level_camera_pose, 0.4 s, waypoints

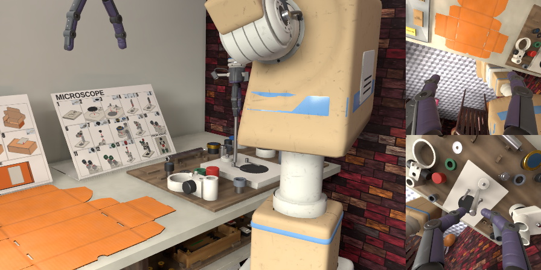R 116 244 1318, 1 99 -14, 24 13 96, 28, tips 0 -22 146, 0 22 147. L -207 13 805, 0 100 0, 48 0 88, 126, tips 0 75 146, 0 -74 147. Base. Camera 452, 0 24 97, 100 -1 0
R529561579501599486524513596028t500500500i500500500 L448503451500600500548500588126t500500500i500500500 B500500500

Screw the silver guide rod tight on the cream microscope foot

R529559579500600500477500597029t500499500i500501500
